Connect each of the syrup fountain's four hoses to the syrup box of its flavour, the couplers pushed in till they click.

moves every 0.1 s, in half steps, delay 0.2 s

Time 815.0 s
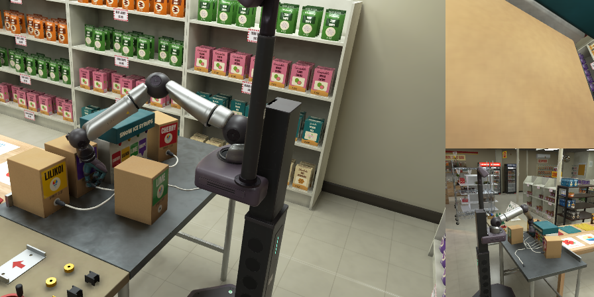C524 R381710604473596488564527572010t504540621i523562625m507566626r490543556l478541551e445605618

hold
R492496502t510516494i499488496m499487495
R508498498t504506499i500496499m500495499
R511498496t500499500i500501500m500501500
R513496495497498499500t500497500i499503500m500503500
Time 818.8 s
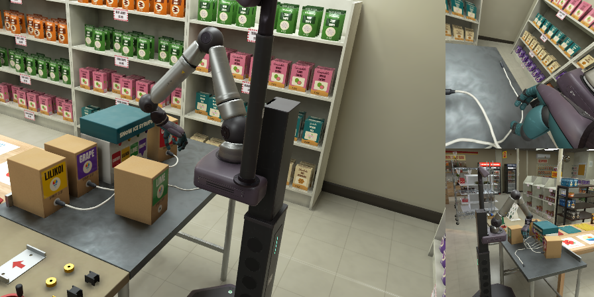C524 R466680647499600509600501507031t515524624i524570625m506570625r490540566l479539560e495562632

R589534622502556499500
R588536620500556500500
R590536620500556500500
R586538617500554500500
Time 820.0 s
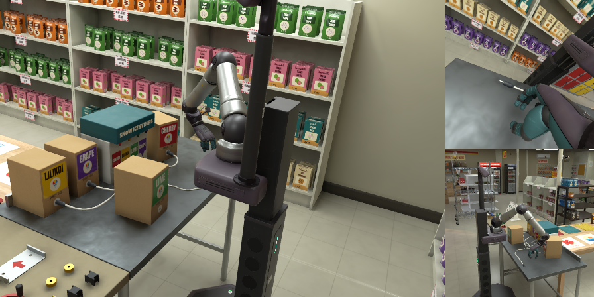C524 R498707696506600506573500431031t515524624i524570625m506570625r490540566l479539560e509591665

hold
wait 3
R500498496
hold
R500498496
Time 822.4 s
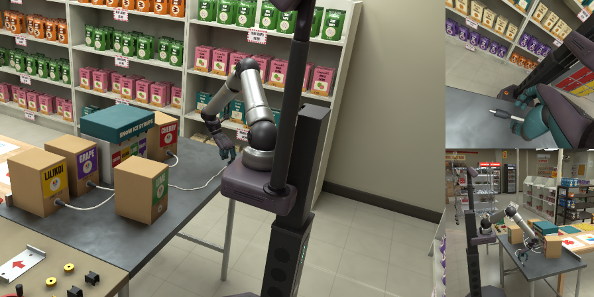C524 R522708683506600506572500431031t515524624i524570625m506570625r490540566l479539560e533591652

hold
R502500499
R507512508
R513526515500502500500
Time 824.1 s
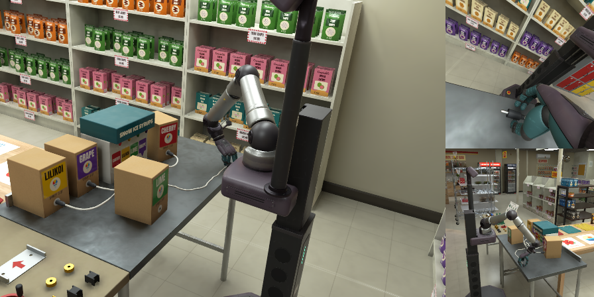C524 R525717687507600506572499430025t515527624i524566625m506568625r490540566l479539560e533599656

Rt500504500i500495500m500495500
Rt500504500i500494500
Rt500504500i500494500m500496501
Rt500499500i499499500m500496501
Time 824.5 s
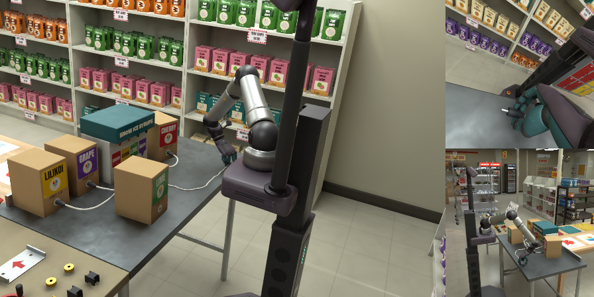C524 R525717687507600507572500430016t515531624i524561626m507563625r490540566l479539560e533599656

hold
Rt501506498i499495498m500499499
Rt502517495i499490497m499497498r500500498l501501498
Rt503525492i498487496m499493497r500500497
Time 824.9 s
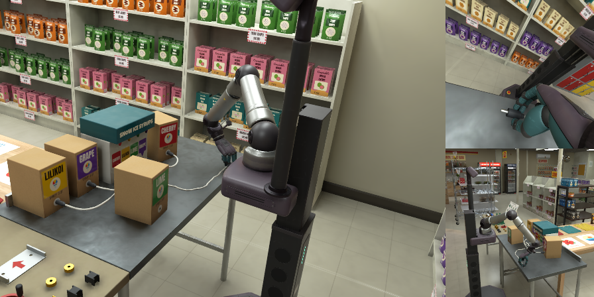C524 R525717687507600507572500430015t515530625i524559626m507561625r490540566l479539560e533599656

R501486497501496502500t503526490i497486495m499491496l501500497
R500460496500488504500t503524491r500500497l501500497
R498422485499476507500i497485494r500500497
R492390465500464512500r500500497l500500498
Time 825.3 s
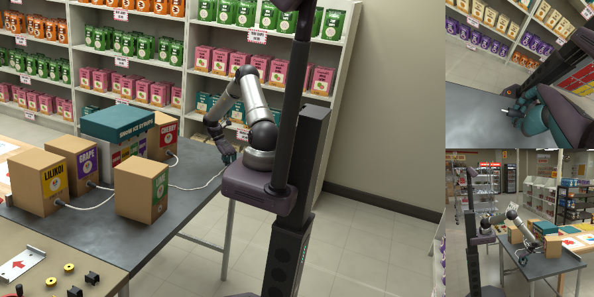C524 R525715687506600507573500432012t514534624i524559626m506561624r490540563l479539557e533597655

R483378441499456514500r500500497l500500498
R474382416499452514500
R467394397498452513500r500501497l500501498
R464404387498452513500
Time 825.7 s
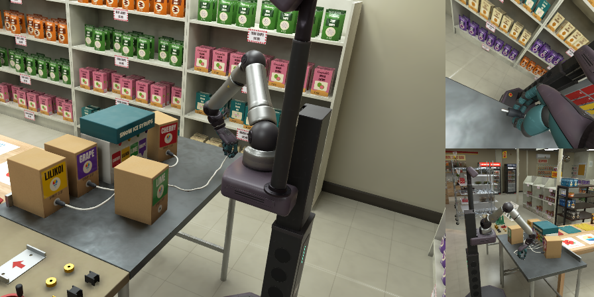C524 R522695679496600507588507452012t514533624i524559626m506561624r490540559l479539554e538576643

R461414382499452514500
R460424376499452514500r500501499l500501498
R456438369499450514500
R455454362498450513500
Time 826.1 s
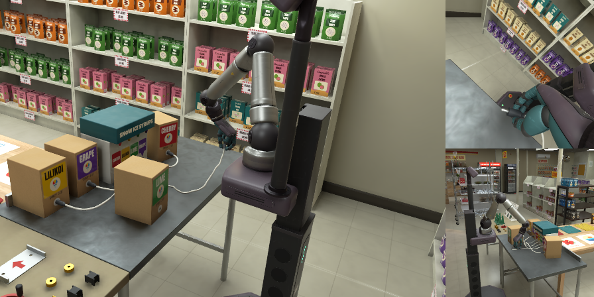C524 R515681661487599505596514477011t514533624i524559626m506561624r490541558l479540552e540563629

R454470361496452514500i497484494r499501499l500501500
R453486359496452514500
R453500359497452515500
R450512358497452515500
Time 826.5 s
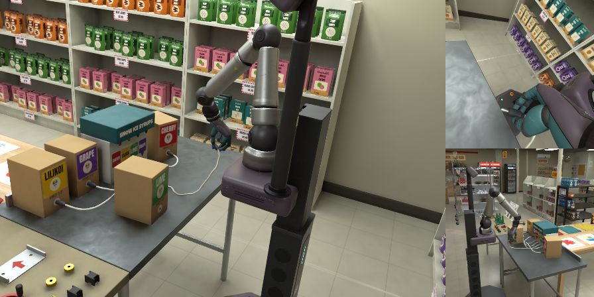C524 R505673633477597498597523510011t514533624i524559626m506561624r490542556l478542551e543550604

R452524362497452515500
R451538364497452515500
R453552368497452515500
R454566372496452514500
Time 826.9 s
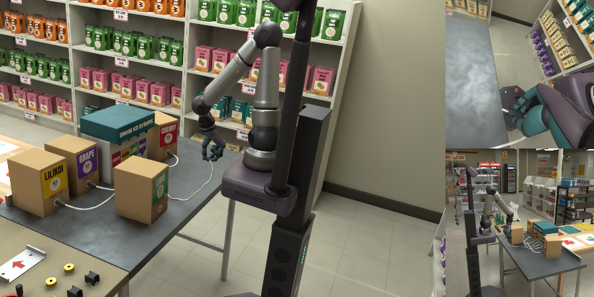C524 R496677608471595490587531538011t514533624i524559626m506561624r490542556l478542551e540548597

R455574379496454514500
R457578387496456514500
R459578394498460513500
R462578404499464510500
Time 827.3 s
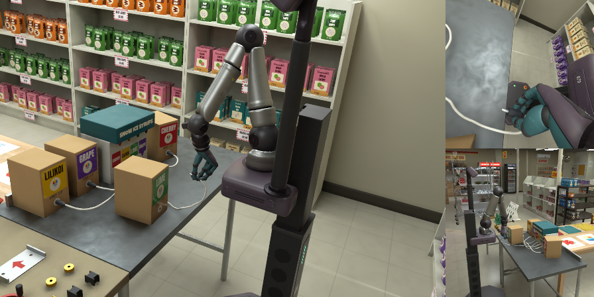C524 R489687588468593481572537558011t514533624i524559626m506561624r490542556l478542551e527552604

R464576415499470510500
R463574427498476508500
R468566438498480505500
R474552453500486504500
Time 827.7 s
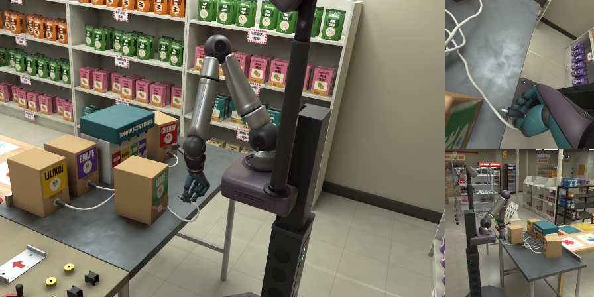C524 R481703569467590473555542572011t514533624i524559626m506561624r490542556l478542551e495567599

R483534470500490504500
R494516485t504523491i496483493r500501499
hold
hold
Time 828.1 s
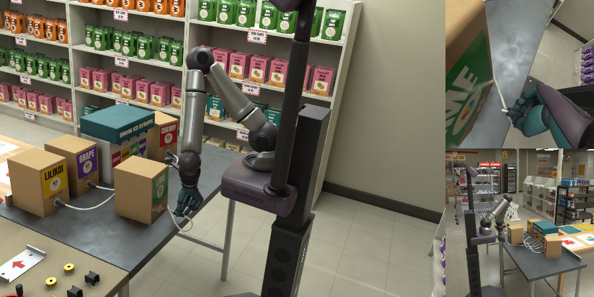C524 R477711563467590470548543576011t514533624i524559626m506561624r490542556l478542551e485574594

hold
hold
hold
R502500503
hold
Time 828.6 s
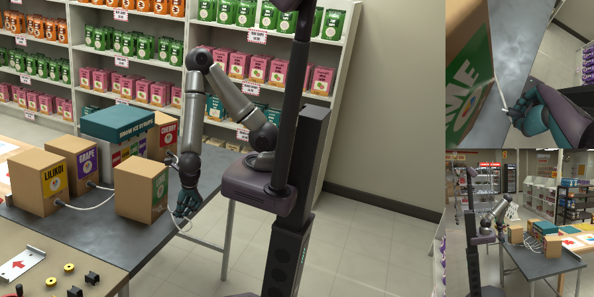C524 R477711562467589470548543576011t515533624i522559626m506560624r490543556l478542551e485574594

hold
hold
R483496510496500493500
R463492516492498486500
R453490519491498484500
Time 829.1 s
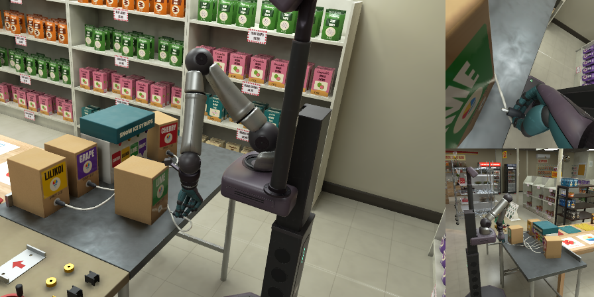C524 R476711563467589470548543576011t515533624i522559626m506560624r490543556l478542551e485574595

R460492518491498489500
R470496512494500494500
R478498510498500497500t503523492m500492497
R483498507
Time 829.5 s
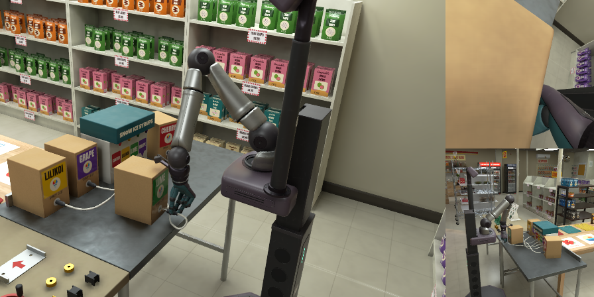C524 R469710566475590465551543574011t515533624i522559626m506560624r490543556l478542551e487576604

R487498505
R493500504
hold
R499500503
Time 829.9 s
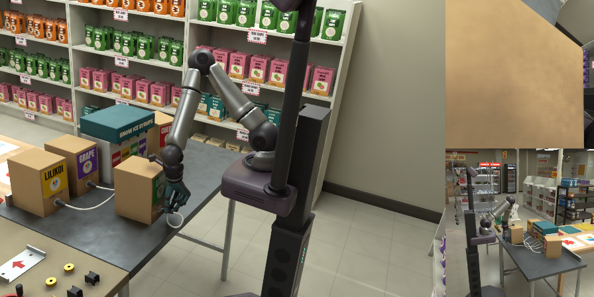C524 R466709567476591465552542574012t515533624i522559626m506560624r490543556l478542551e486577606

hold
hold
R494498501500500504500t504525490i498481492m500491496
R479498503501500506500t504527489i498480492m500490496
R433498519503500510500t504528488i497480491
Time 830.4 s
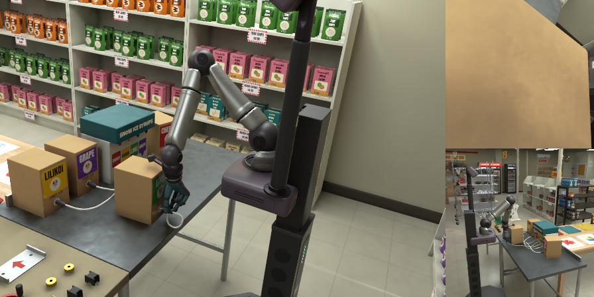C524 R465710567476590465552543574011t514533624i523559626m506560624r490543556l478542551e486578606

R394498536505500513500
R399496536t505528488i496483493m500487494
Rm499486493
R468498513i499482493
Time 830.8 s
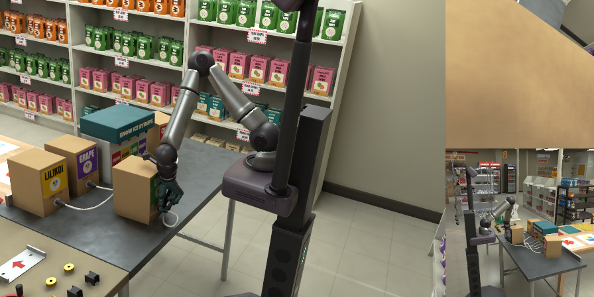C524 R454709570470590467549544575011t507535623i522560626m507562626r490543556l478542551e485579606

hold
hold
hold
hold
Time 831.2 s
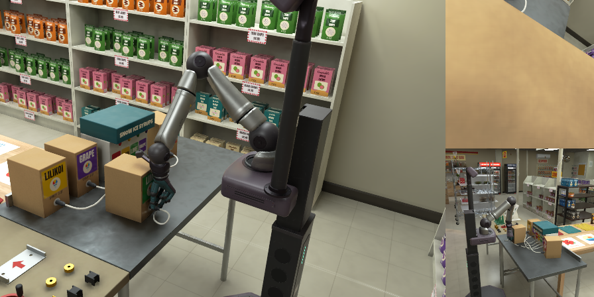C524 R450710571470590467549544575011t507535623i524559626m506562625r490543556l478542551e485580607

R503498501t508520493i498487495m500490496
R511498499t502506499i499496499m500497499
R512498498t500499500i500501500m500501500
R514496497501500502500t499497500i499504500m499503500
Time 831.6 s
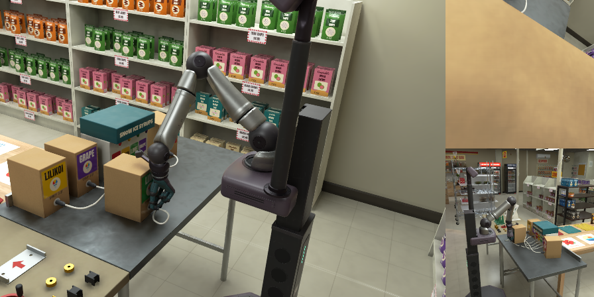C524 R450710572470590467549544575012t508534623i524559626m507562626r490543556l478542551e485580607

R524486493503498510500t500495500i500506500m499505500r500500501
R534474490506494519500t504491500i500511499m500510499r500499502l500500503
R546462488508492527500t506492500i500508499m500506499r500498506l501498505
R553456484510490531500t505496501i500504500m501501500r500499504l501497506
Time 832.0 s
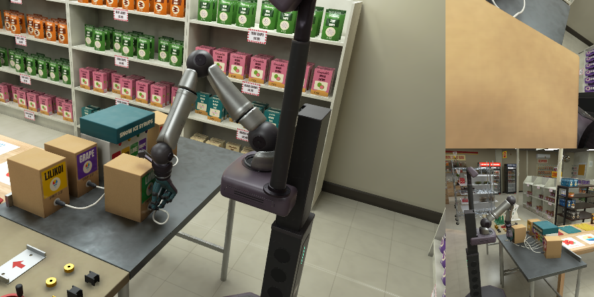C524 R453708571466588469546545577024t508528624i524566626m506568625r490543557l478542552e487576604

R548460487509492529500t503499501r500497504l501498504
R535470489507494521500t502500500i500499500r500498503
R520484495504498511500r500499503l500500502
R509492500t501500500
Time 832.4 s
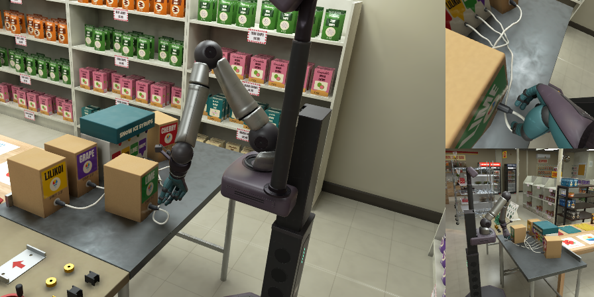C524 R461701568452583471533547582031t514524624i524570626m507570625r490539563l479539558e493567594

Rr500500502
Rr500500502l501500501
Rr500501501
R504496500t500494500i500506500m500506500r500501501
R516480496t500486500i500514500m500514500
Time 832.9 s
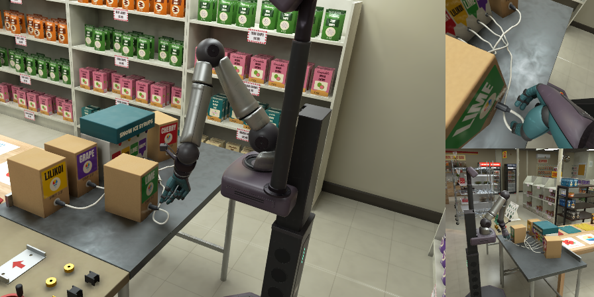C524 R462700568451583472532547582031t515524624i524570625m507570625r490540566l479539560e494566593

R532458487i500513500
R551432476
R565412468
R570406465
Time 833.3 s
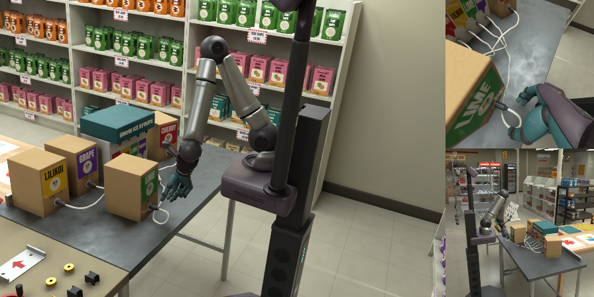C524 R465695566451582472533547582056t515512625i524582626m507582625r490540566l479539560e497563592

R566412470
R554432477
R537452484
R522474490
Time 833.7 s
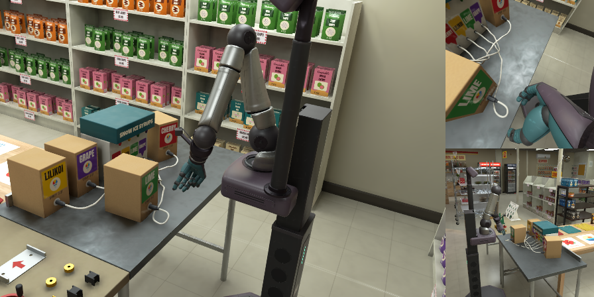C524 R477678560450582472533547582059t515510624i524584626m507583625r490540566l479539560e525549587

hold
hold
hold
hold
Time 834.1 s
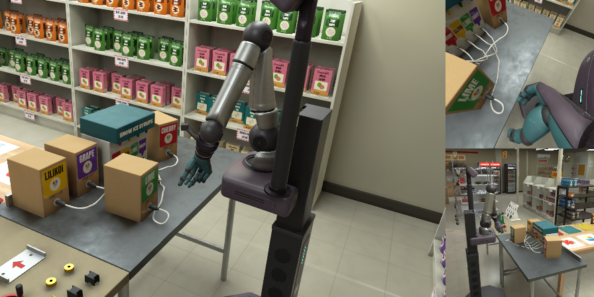C524 R480675559451582472533547582059t515510624i524584626m507583625r490540566l479539560e532547585

hold
hold
hold
hold
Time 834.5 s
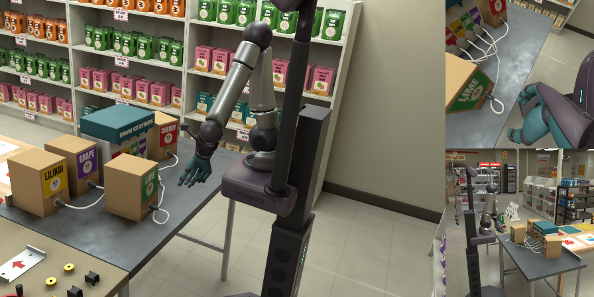C524 R480675559451582472533547582059t515510624i524584626m507583625r490540566l479539560e531547585

hold
hold
hold
hold
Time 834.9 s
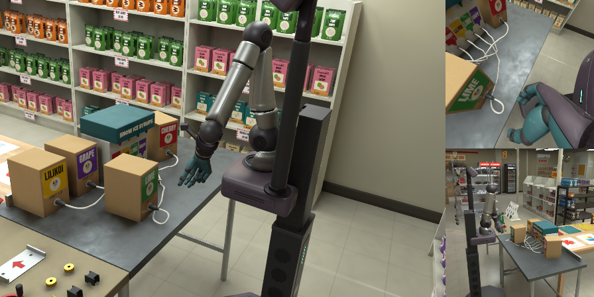C524 R480675559451582472532547582059t515510624i524584626m507583625r490540566l479539560e531547585

done
